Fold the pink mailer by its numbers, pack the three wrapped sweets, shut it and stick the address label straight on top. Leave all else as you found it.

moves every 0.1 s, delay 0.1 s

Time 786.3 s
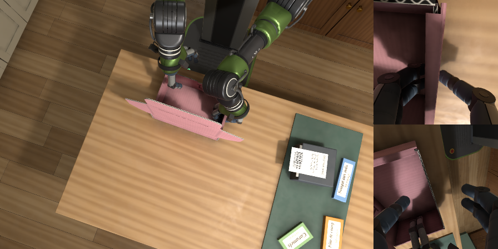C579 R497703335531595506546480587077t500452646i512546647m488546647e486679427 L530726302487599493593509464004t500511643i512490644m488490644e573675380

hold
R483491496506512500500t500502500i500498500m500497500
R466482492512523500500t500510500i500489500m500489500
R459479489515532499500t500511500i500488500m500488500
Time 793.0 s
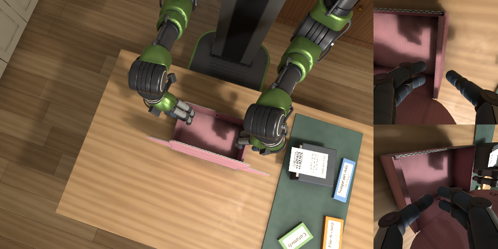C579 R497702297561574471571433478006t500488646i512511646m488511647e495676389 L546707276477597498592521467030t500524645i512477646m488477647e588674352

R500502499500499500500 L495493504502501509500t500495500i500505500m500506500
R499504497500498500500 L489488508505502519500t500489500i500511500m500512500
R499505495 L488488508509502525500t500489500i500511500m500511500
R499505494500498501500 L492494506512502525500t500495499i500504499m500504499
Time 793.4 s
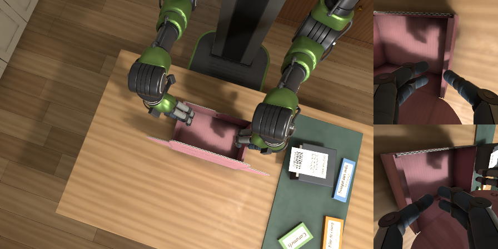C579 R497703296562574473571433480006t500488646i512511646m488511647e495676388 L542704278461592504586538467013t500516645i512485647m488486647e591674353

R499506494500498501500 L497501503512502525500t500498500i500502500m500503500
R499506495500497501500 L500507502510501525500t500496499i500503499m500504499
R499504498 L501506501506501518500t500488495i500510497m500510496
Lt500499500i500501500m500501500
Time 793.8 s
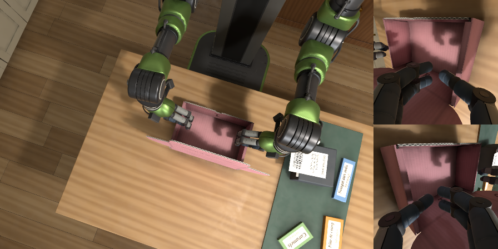C579 R496705294562574474572433481006t500488646i512511646m488511647e495675386 L541705279438577515572563472007t500512645i512488646m488489646e594675352

Lt500494497i500505498m500505498
Lt500506503i500496502m500495502
Lt500499500i500501500m500501500
R500501500 L500501501t500496499i500504499m500503499
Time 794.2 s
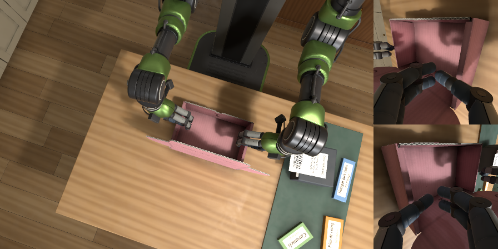C579 R496705294562574474573434482006t500488646i512511646m488511647e494675386 L541705279435574516569567472001t500510644i512491645m488491645e596675353

R501505500 L500505501
R501510501 L500510501t500504502i500497501m500497501
R501513502 L500514502500500499500i500495502m500495502
R500513501501500501500 L500514502499500498500
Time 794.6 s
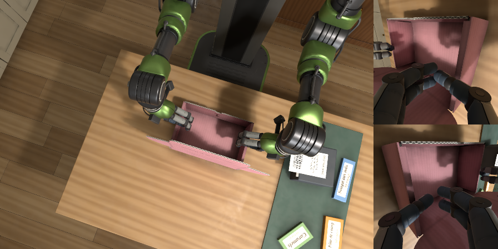C579 R496708294562574475573434482005t500488646i512511646m488511647e495675386 L541708279435574516569567472001t500509644i512491645m488492645e596675353

R500511501501501503500 L500512501499499497500
R500512501502501505500 L501512501499499496500
R501513501503501507500t500494502 L500513501498499493500t500508503
R501513501503500508500t500490504 L500512501498500491500t500511504
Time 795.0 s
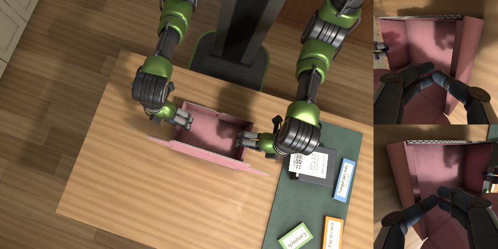C579 R496711294557578475576438480000t500497642i512511646m488511647e495675386 L541711279439578513573562471000t500502641i512489646m488490646e595675354

R502511501503500506500t500486505 L499511502499500493500t500515506
Rt500483506 Lt500518507
Rt500480507 Lt500520508
Rt500478508 Lt500523509
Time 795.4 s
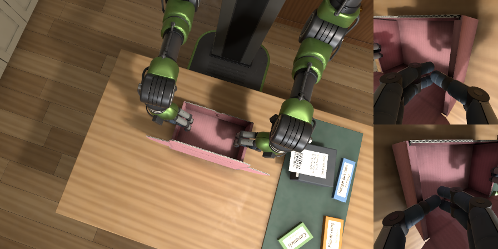C579 R496711294552582476580444479000t500498641i512511646m488511647e496675385 L541711279444582512577557470000t500501640i512489646m488490646e594675353

Rt500476508 Lt500525509
Rt500475508 Lt500527509
R501511501t500474508 L500511501t500528508
R501513501t500473508 L500513501t500529508
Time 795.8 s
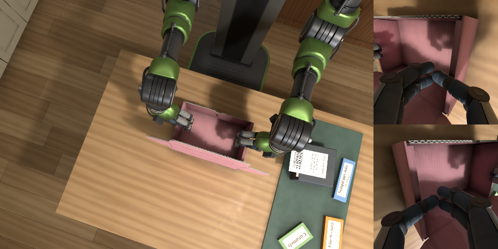C579 R496711294552582476580444479000t500495642i512511646m488511647e496675385 L541711279444582512577557470000t500504642i512489646m488490646e594675353

Rt500471508 L500514501t500531508
Rt500470508 Lt500532508
Rt500469508 Lt500534508
Rt500468508 Lt500536508
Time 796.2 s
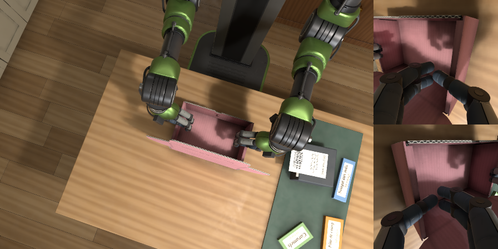C579 R496711294551583476580444479000t500494643i512511646m488511647e496675385 L541711279444582511577556469000t500505642i512489646m488490646e594675353

Rt500467507 Lt500537508
Rt500466507 Lt500538508
R500508501t500465507 L501508501t500538508
R500496501t500464506 L500497501t500539507
R500485501t500464506 L500486501
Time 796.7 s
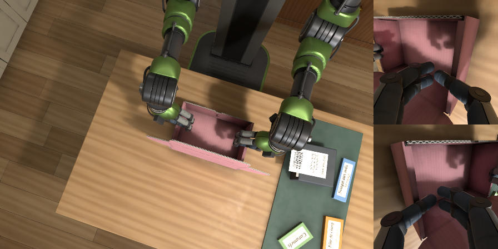C579 R497710293551582476580444479003t500490645i512511646m488511647e496675384 L540710279444582511577557469003t500509645i512489646m488490646e594675353

R498476501t500469504 L502477500
R498477502 L504477500t500526502
Rt500487501 Lt500515501
Rt500498500 L502494502t500503500
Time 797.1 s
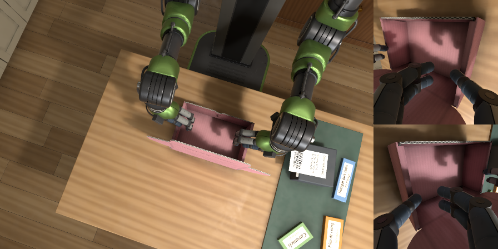C579 R497704293552582477579443479028t500466650i512511646m488511647e496675383 L540704279444582513577557471028t500535650i512489646m488490646e593675352

Rt500512499 Lt500493500
Rt500523496 Lt500482498
Rt500523496 Lt500477496
Rt500517496 Lt500480496
